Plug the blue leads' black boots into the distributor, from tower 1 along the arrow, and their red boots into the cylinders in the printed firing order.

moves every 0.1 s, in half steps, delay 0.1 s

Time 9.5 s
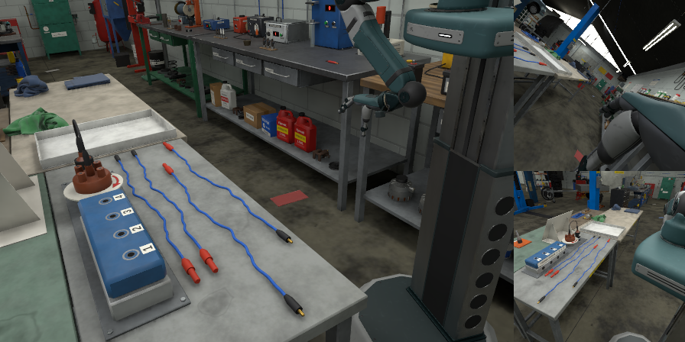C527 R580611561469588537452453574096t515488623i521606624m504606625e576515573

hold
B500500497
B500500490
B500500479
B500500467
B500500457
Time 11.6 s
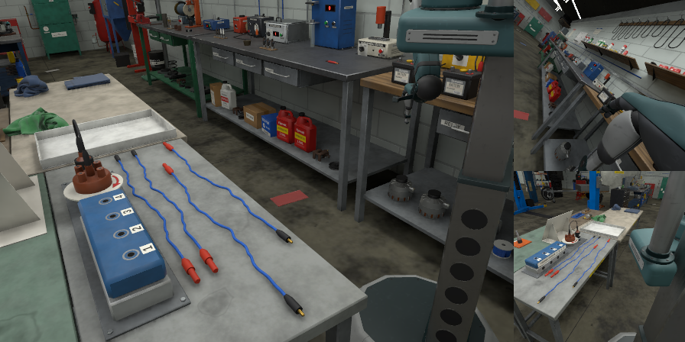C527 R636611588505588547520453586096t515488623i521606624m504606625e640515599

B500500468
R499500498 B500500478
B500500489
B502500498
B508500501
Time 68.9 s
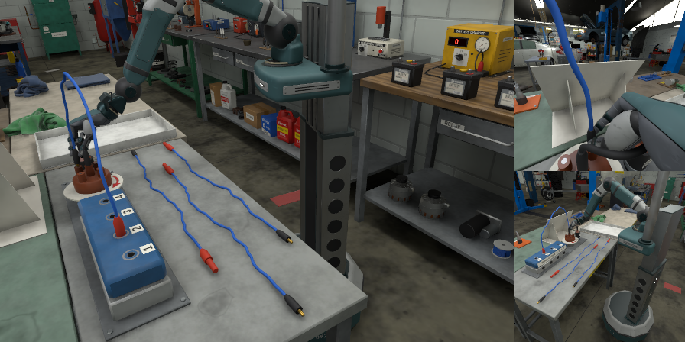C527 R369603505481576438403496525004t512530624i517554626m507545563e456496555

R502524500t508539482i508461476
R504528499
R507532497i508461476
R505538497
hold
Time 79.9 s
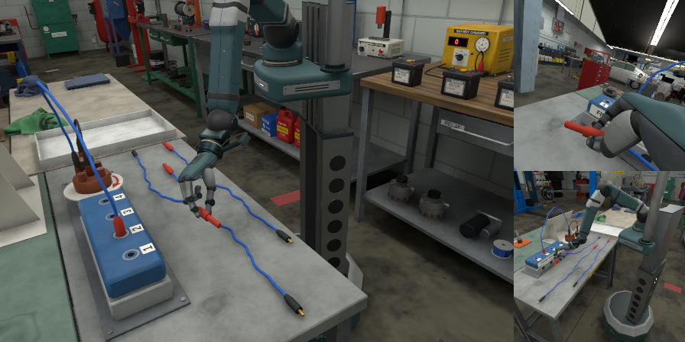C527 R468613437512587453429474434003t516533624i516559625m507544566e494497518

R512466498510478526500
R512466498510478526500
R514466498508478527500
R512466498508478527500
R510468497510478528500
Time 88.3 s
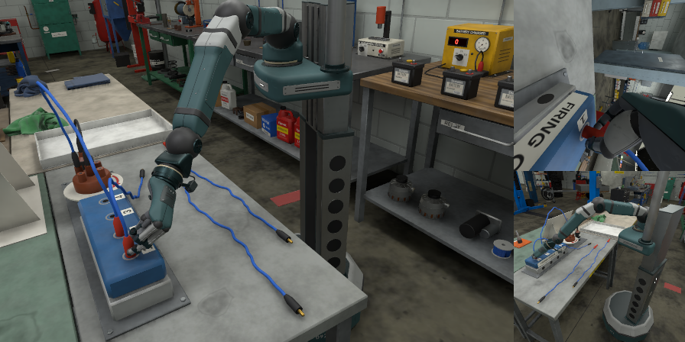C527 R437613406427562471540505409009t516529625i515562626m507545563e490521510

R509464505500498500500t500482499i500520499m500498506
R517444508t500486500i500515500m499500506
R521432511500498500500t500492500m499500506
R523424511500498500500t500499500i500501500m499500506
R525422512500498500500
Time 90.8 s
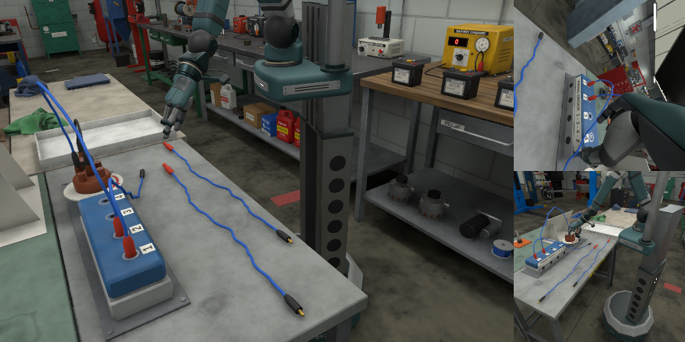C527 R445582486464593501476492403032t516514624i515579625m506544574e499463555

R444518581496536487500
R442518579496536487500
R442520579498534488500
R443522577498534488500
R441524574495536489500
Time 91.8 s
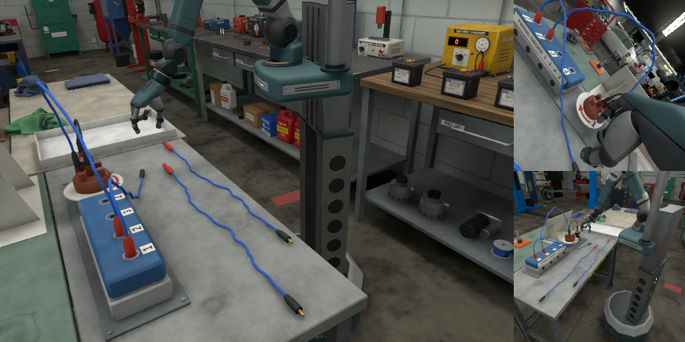C527 R417594526491599507420497440032t516514624i515579625m506544574e482467564

R440528578493536493500
R442536579493534493500
R447554573493532493500
R455572562495528493500
R470580542497518495500
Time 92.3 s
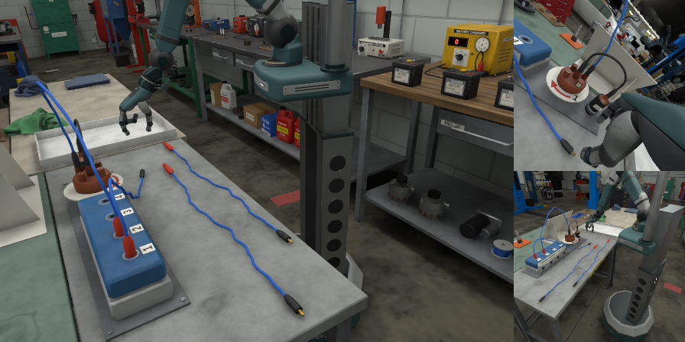C527 R402604545501600502405501469032t516514624i515579625m506544574e469474570

R484578524498508500500
R494558513500504500500
R499536506
R500520502
R500510500
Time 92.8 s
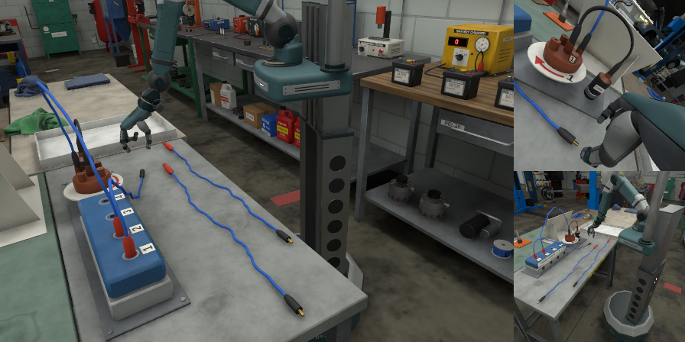C527 R398621551504600499403503478032t516514624i515579625m506544574e457487570

hold
hold
hold
R501514492500498500500t500505500i500496500
R504530484500496500500
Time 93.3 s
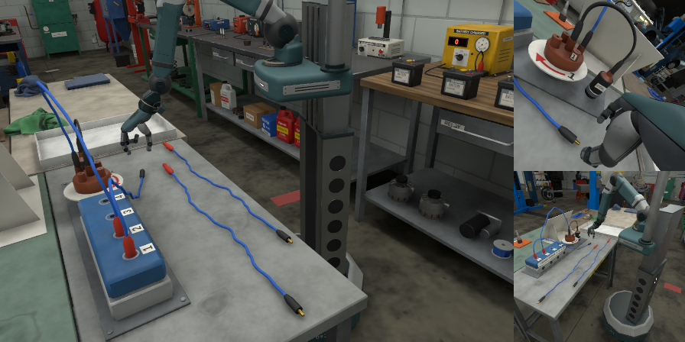C527 R398623551503600499403503477032t516514624i515579625m506544574e456488570

R505542477500494502500t499505500i499496500
R506548473500494502500t499503500i499496500
R504552472500494500500t500503500i500496500
R505552477500494500500t500503500i500496500
R502544486t500503500i500496500m500500501
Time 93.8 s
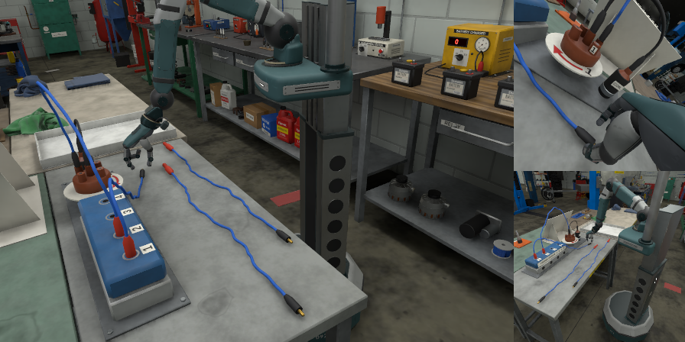C527 R399635545503600500404503472023t515520624i515573625m506543574e451497565

R503534494t500503500i500496500
R503518496t500503500i500496500
R500506498t500498500i500496500
Ri500496500
Ri500496500
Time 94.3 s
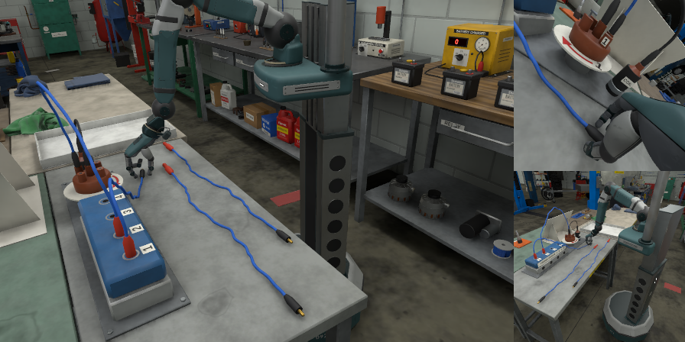C527 R400641543503600500404502471018t515523624i515569625m506543574e449504563

Ri500496500
Ri500496500
Ri500495500
R500500500500498500500i500495500
R500500500504494501500i500495500
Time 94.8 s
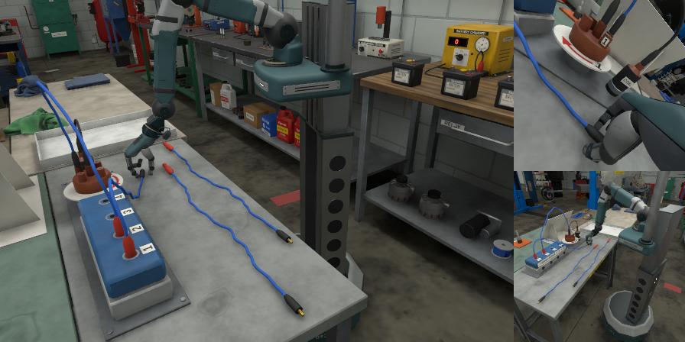C527 R400641543503600500404502471018t515520624i515564625m506543574e449504563

R500500500506490503500i501495500
R502500498510484503500i501495500
R503498496513478506500t500501500i500499499
R503498496517472507500t500505500i500496499m500500499
R503500496519470509500t500512499i501491497m500500497
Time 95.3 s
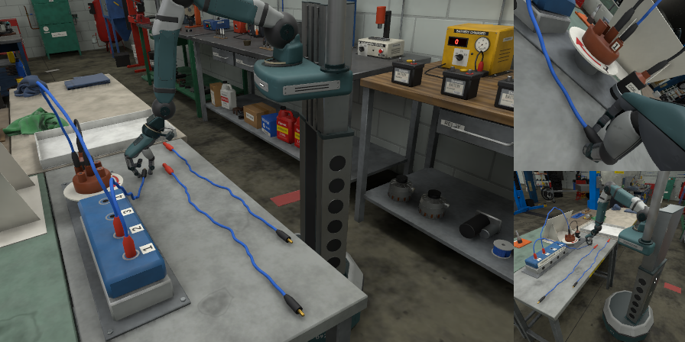C527 R400641543498600509409502458014t515521624i516557625m506543575e449503562

R503500496519468511500t501516497i502487495
R503500496519468511500m500500497
R502502498519470511500t501513497i502487496m500500497
R504502499518470513500t502512497i502489496m500500497
R505500497518470515500t502512497i502489496m500500497
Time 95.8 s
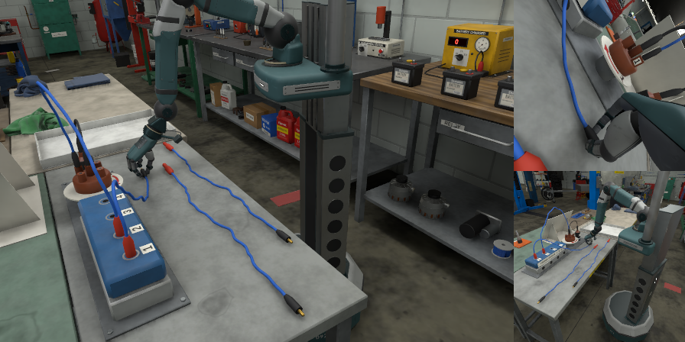C527 R400641543485596523423503436006t514527624i517553624m506544571e450504561

R505502497518472515500t502514497i502488496m500500497
R504502499518472515500m500500497
R506502499518472517500
R506504499517472521500i502487495m500500497
R504504501517474521500
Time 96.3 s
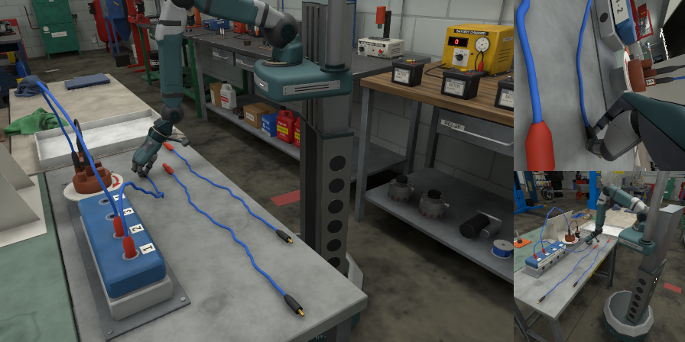C527 R400641543462587532445507417005t514528624i517553625m506544566e450505558

R504504501515476522500
R506504501515476524500t503513497m500501498
R506504501516478527500
R506506501514478526500
R504506501514480528500
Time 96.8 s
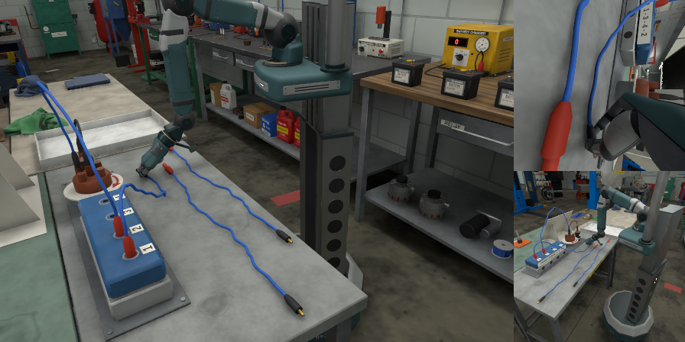C527 R401641543436570532463510407005t516528624i517552625m506545563e449510556

R504506503514482530500
R504506503512486528500
R504506501509488523500
R502504500506492517500
R500504500505496511500
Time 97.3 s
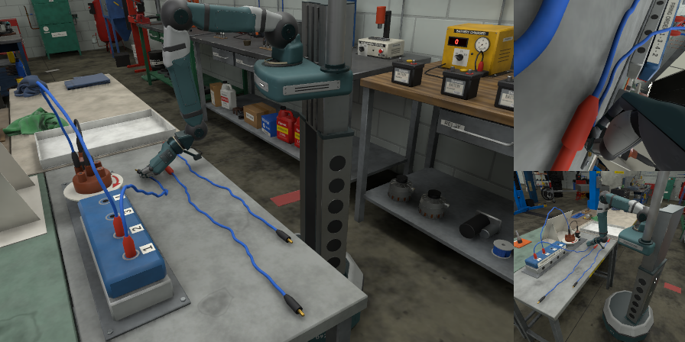C527 R401642543418549529474512404005t516528624i517552625m506545563e446520554

hold
hold
R500502500500500500500
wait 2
Rt501520494i504480491
R500498500t501525491i505476487
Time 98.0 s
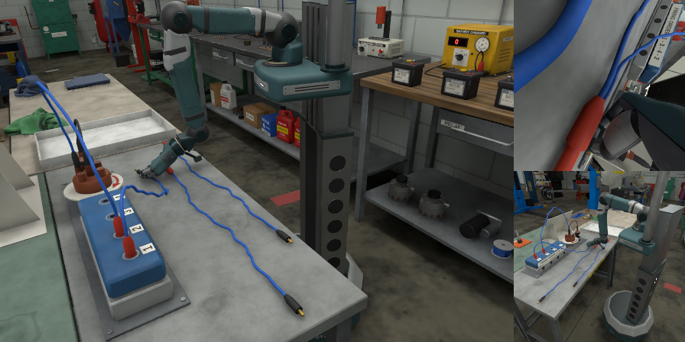C527 R401642543416546528475513404005t516528624i517552625m506545563e446522554

R501484496t501527490i505474487
R501466490500498500500t501524492i505477489
R504440484496498499500t501519494i503482492
R509420481492500497500
R510418483483506490500t503519494
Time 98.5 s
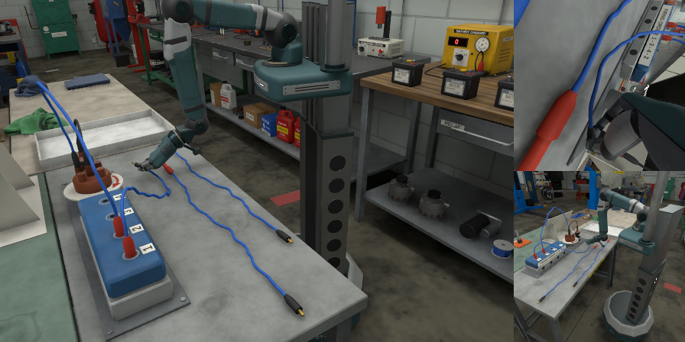C527 R402632540416547527476511404004t514529624i517551625m506545563e448515553

R512428490474512484500
R509444495472516484500t504520494i502481491
R508458499472518484500
R508466499472518484500t505521493
R508468501472518484500
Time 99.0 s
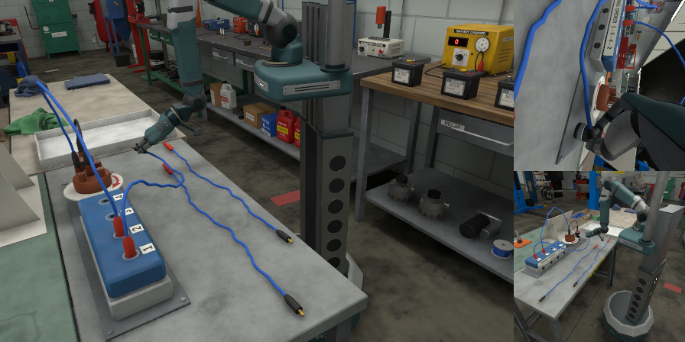C527 R405617538425562524465495406004t514529624i518550625m506545563e456495556

R510468501472520484500
R508466501472520484500
R508468501472520482500
R508468501472520484500
R510468503472520484500
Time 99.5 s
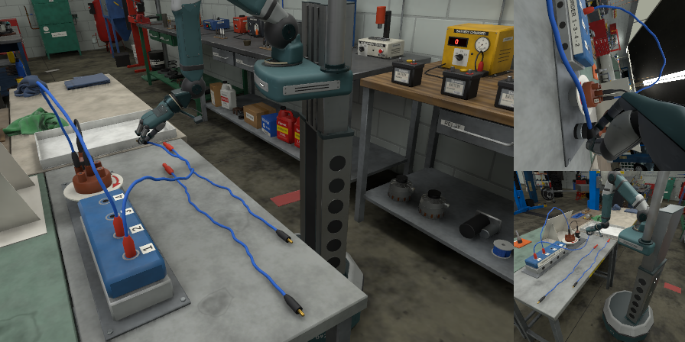C527 R408608538442580516445477420003t514529624i517550625m506545563e463484560

R510468503472520484500
R508468503472520484500
R508468503474520484500t506521494
R508468503474520484500
R508470501472522484500
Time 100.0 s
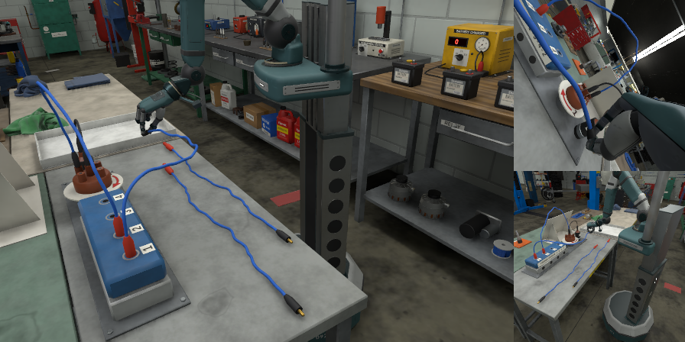C527 R411600538457590504427468439004t514529624i517550625m506545563e470476564

R506472501472522486500
R502472498474520486500
R503474496474520484500
R503476496474522484500t506522493i503483492
R499478496472522486500
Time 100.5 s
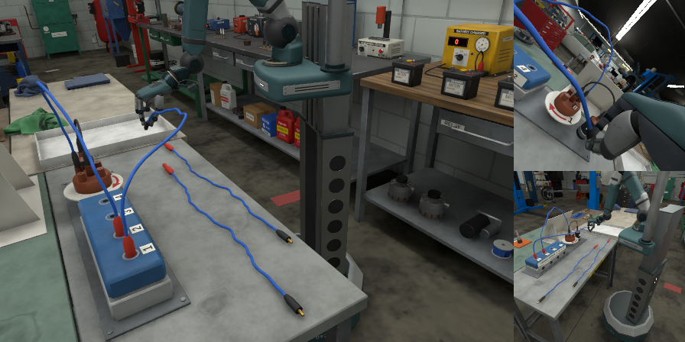C527 R413593537470594487413467464004t515528625i517550625m506545563e477469568

R495478493472522486500
R493480491474522484500
R492482489474520484500
R488484486474520486500
R486484484472522486500
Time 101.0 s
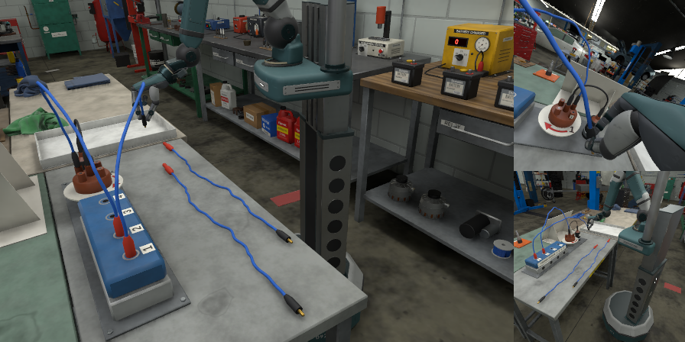C527 R412587534478592468404474491004t516528625i517550625m506545563e481466569

R482486481472522486500
R481490479474520484500
R477492477474520484500
R472494472474520486500
R453502463474520486500
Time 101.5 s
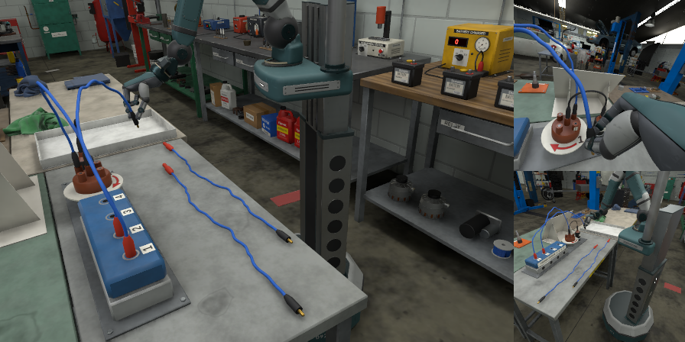C527 R407584527483584449402489515004t516528625i517550625m506545563e481466569

R436510454478518487500
R430518454485510492500t504523492i503482492
R433522458492504497500t505526491i504479490
R438522465t505528489i505476488
R444520470
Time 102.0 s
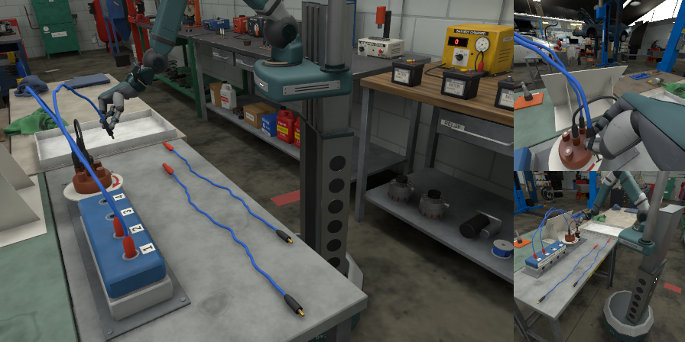C527 R390588515484578439404501526004t516529624i517550625m506545563e472474563

R457516478
R472510486
R485506492
R492502497
hold
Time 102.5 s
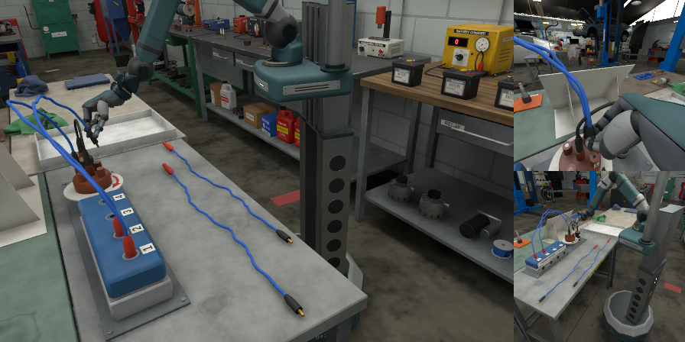C527 R381591510484578439403501526003t517530624i517551625m506545563e465481560

R498500500
hold
hold
hold
hold
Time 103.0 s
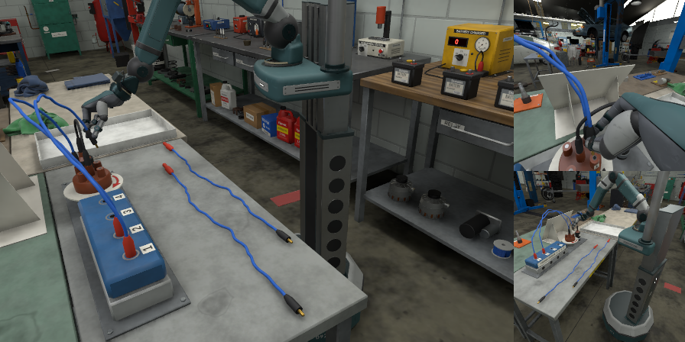C527 R381591510484578439403500526003t517530624i517551625m506545563e465482560

hold
hold
hold
R500504502499500504500t503526490i505475487
R502508502497500510500
R499516504492500517500
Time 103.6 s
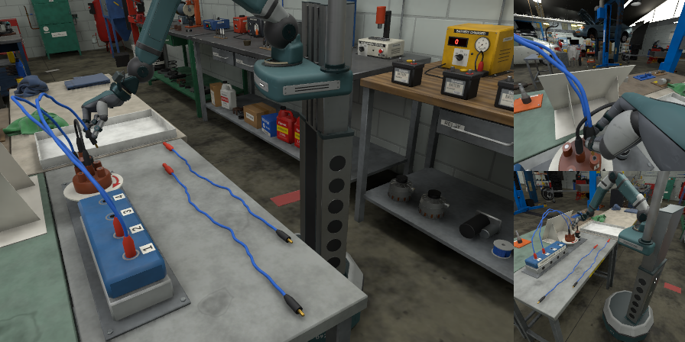C527 R381591510483577439403499526003t517530624i517551625m506545563e465482560

R499520506489502521500
R499524506489502523500
R499524506491500523500
R501526504494500515500
R502522502495500507500
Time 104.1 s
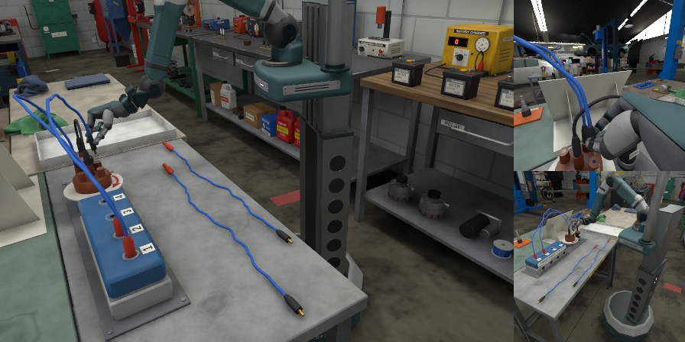C527 R380597511469568433405484527003t516529624i517551625m506545563e459489558

R500514502
R500508502
hold
R500502500500500502500
Rt504526491i504477488
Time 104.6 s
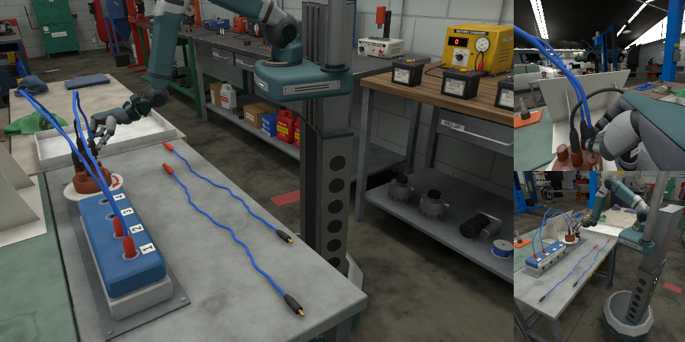C527 R380600512467565432406481528005t516528624i517551625m506545563e457493557

Rt504518495i503484493
Rt504514497i502488495
Rt503514497i502487495
hold
Rt502515496
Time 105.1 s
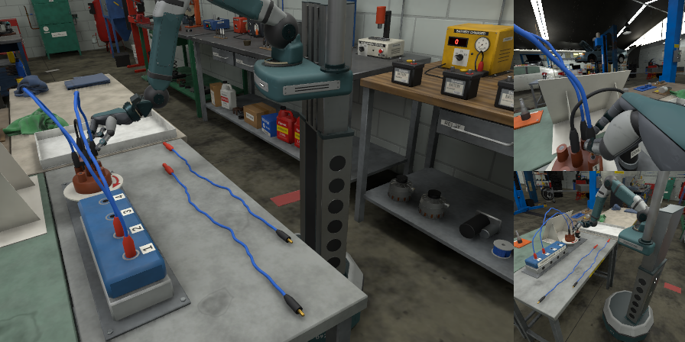C527 R380600512466565432406480528007t517526625i517552626m506545563e457494557

hold
hold
hold
hold
hold
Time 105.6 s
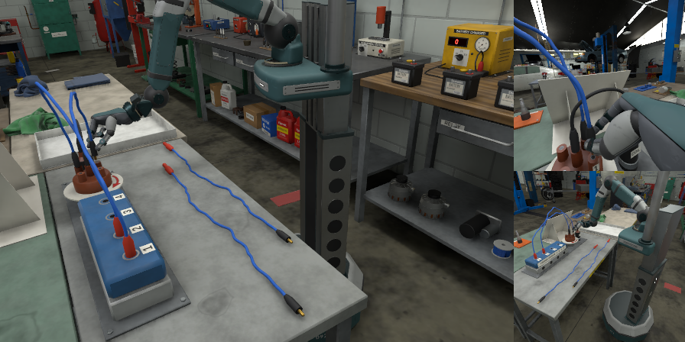C527 R380600512466565432406480528007t516527625i517553626m506545563e457494557

hold
hold
hold
R500502500500500498500
R500506502
R500508502
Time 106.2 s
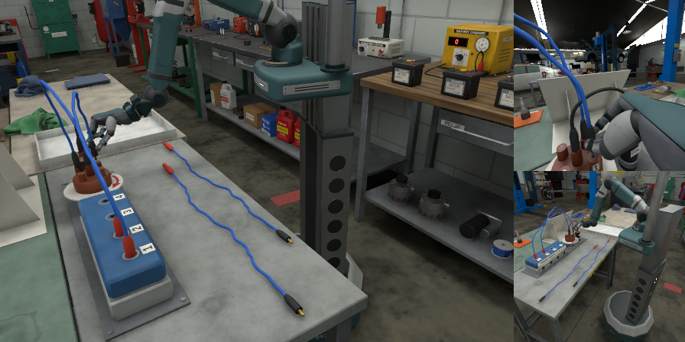C527 R380601512467565432406481528007t516527625i517553626m506545563e457494557

R500510500
R500512500
R500512500
R500508500
Rt502515496i502485494
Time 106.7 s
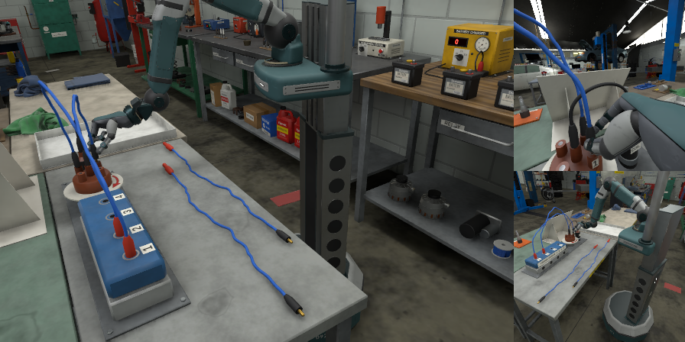C527 R380603512467565432406481528007t517527625i517553626m506545563e456496556

Rt502518495i503482493
Rt502521494i503479491
Rt502527490i505474487
R500512500t504538483i508464478
R500520500t504541481i509462475
